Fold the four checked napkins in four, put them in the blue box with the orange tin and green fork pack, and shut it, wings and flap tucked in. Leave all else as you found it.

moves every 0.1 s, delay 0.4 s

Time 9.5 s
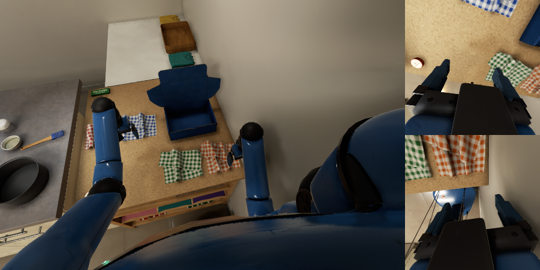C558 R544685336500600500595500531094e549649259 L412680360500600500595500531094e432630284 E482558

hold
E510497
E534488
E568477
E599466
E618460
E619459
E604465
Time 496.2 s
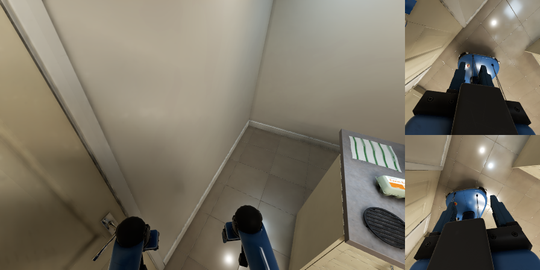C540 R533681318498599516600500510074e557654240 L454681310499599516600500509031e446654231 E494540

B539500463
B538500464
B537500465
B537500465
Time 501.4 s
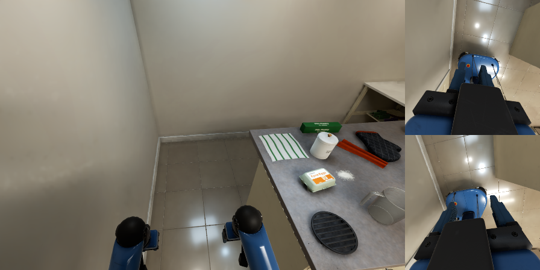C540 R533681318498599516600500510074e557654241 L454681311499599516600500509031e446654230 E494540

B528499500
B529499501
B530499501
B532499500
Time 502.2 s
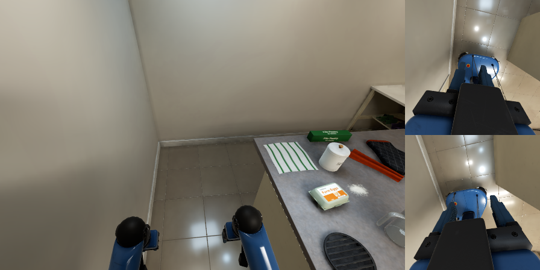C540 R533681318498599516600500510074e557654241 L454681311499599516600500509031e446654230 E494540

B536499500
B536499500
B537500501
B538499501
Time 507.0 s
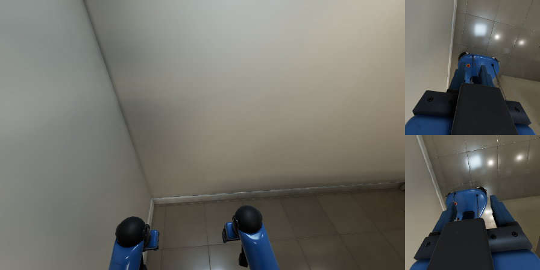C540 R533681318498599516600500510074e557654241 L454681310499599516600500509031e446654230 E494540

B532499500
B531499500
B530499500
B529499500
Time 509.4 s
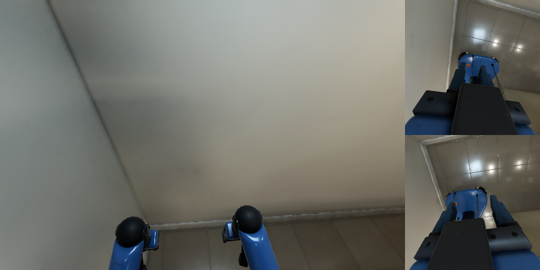C540 R533681318498599516600500510074e557654239 L454681310499599516600500509031e446654229 E494540

B504500501
hold
hold
B502500497
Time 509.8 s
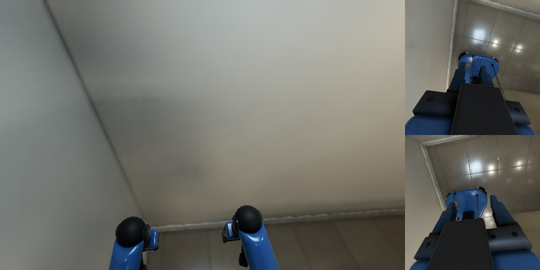C540 R533681318498599516600500510074e557654239 L454681310499599516600500509031e446654228 E494540

B504500493
B507500489
B510500484
B513500479
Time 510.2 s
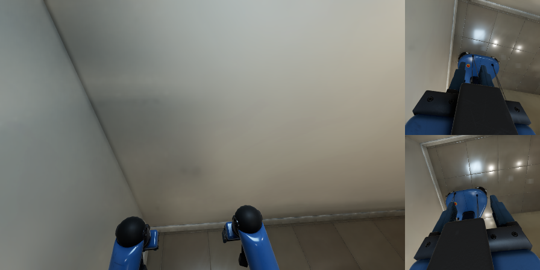C540 R533681318498599516600500510074e557654239 L454681310499599516600500509031e446654228 E494540

B516499474
B519499470
B521499466
B524499461
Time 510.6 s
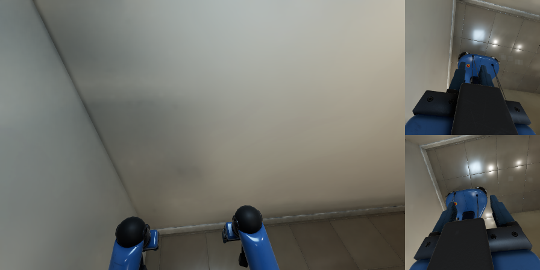C540 R533681318498599516600500510074e557654240 L454681311499599516600500509031e446654230 E494540

B526499457
B528499453
B531499450
B533499446
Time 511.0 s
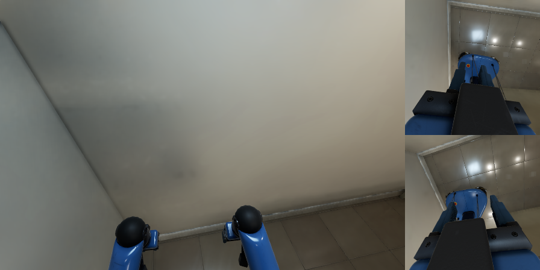C540 R533681318498599516600500510074e557654240 L454681311499599516600500509031e446654231 E494540

B535498443
B536498441
B538498438
B539497436
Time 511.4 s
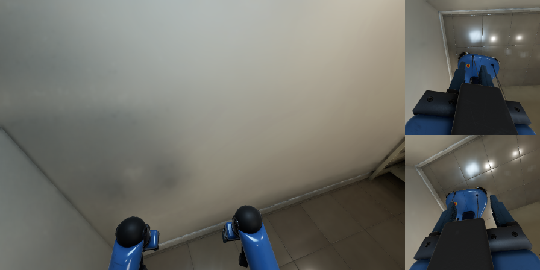C540 R533681318498599516600500510074e557654240 L454681311499599516600500509031e446654232 E494540

B541497434
B541498432
B542498432
B543497431
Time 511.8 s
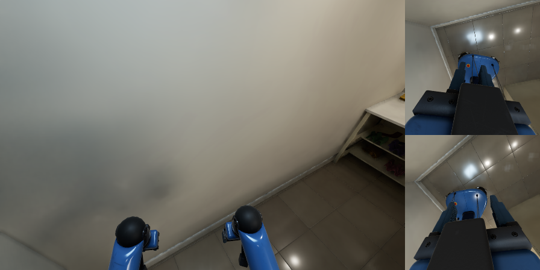C540 R533681318498599516600500510074e557654240 L454681311499599516600500509031e446654232 E494540

B543497430
B542497429
B543497430
B543497430
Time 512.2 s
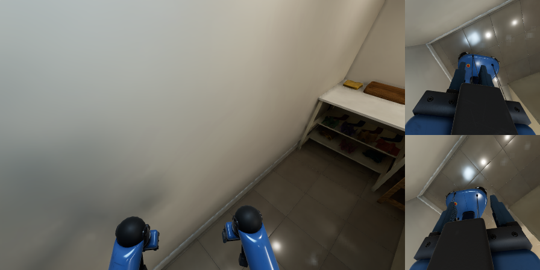C540 R533681318498599516600500510074e557654240 L454681311499599516600500509031e446654232 E494540

B542497431
B541497433
B540498434
B539498436
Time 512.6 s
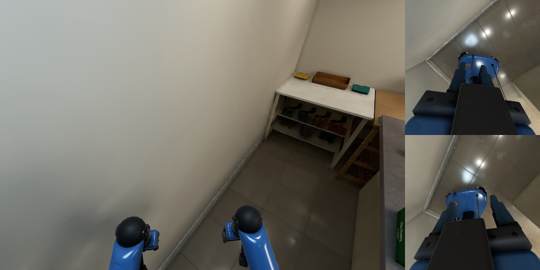C540 R533681318498599516600500510074e557654240 L454681311499599516600500509031e446654232 E494540

B538498438
B536498441
B534498444
B533498446
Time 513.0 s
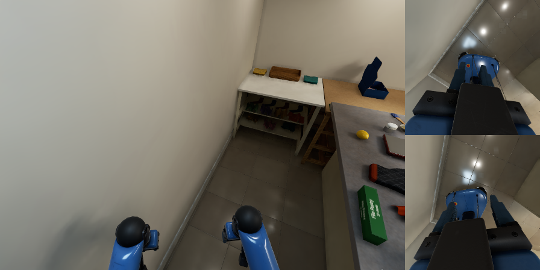C540 R533681318498599516600500510074e557654240 L454681310499599516600500509031e446654231 E494540

B531499450
B528499454
B526499457
B524499461
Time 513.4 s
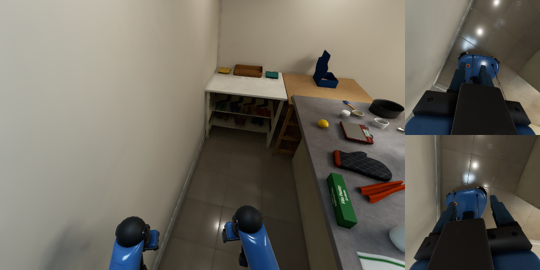C540 R533681318498599516600500510074e557654239 L454681310499599516600500509031e446654231 E494540

B521499466
B518499470
B516500474
B513500479
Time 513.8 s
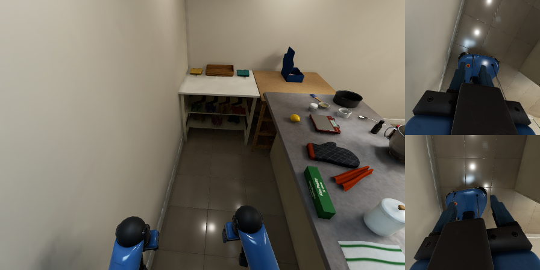C540 R533681318498599516600500510074e557654239 L454681310499599516600500509031e446654230 E494540

B510500484
B507500489
B504500494
hold
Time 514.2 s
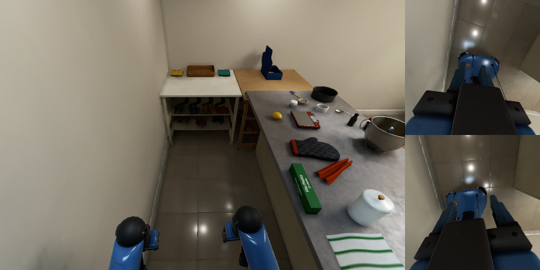C540 R533681318498599516600500510074e557654239 L454681310499599516600500509031e446654229 E494540

B501500500
B503500500
B505500500
B507500500
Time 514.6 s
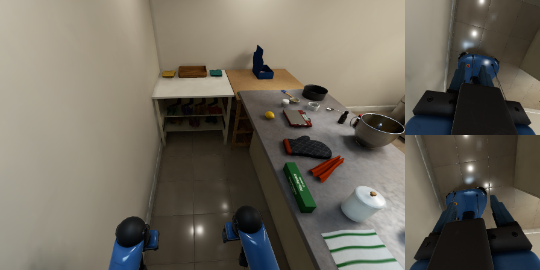C540 R533681318498599516600500510074e557654239 L454681310499599516600500509031e446654228 E494540

B509500500
B511500500
B513500500
B515500500
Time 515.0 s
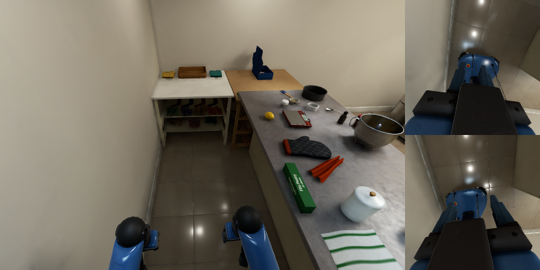C540 R533681318498599516600500510074e557655240 L454681311499599516600500509031e446654229 E494540

B517500500
B518500500
B520500500
B522500499
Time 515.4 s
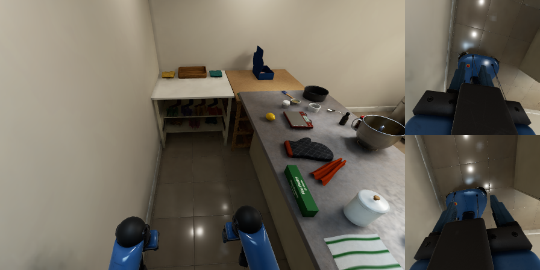C540 R533681318498599516600500510074e557654240 L454681311499599516600500509031e446654229 E494540

B523500499
B524500500
B527500500
B529500500
